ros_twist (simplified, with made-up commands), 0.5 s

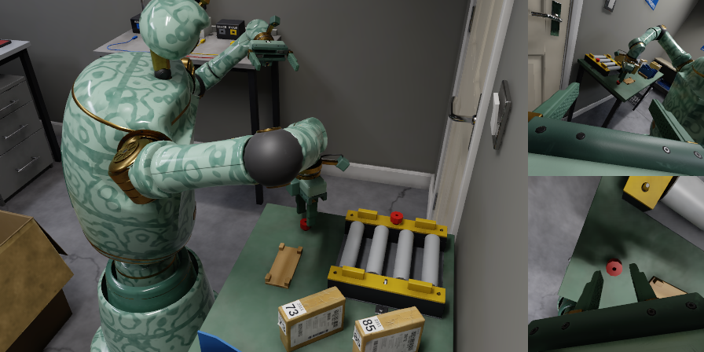R 450 -137 46, 0 0 -100, 36 -93 0, 42. L 409 331 237, 25 -95 -17, -95 -28 17, 110. Base. Camera 358 -1017 760, 0 83 -56, 100 -3 -4

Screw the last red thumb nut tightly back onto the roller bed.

right_twist: {linear: {x: -0.002, y: 0.005, z: -0.044}, angular: {x: 0.00, y: 0.00, z: 0.00}}
right_gripper: {position: 0.042}
left_twist: {linear: {x: 0.000, y: 0.000, z: 0.000}, angular: {x: 0.00, y: 0.00, z: 0.00}}
left_gripper: {position: 0.110}
cmd_vel: {linear: {x: 0.000, y: 0.000}, angular: {z: 0.000}}
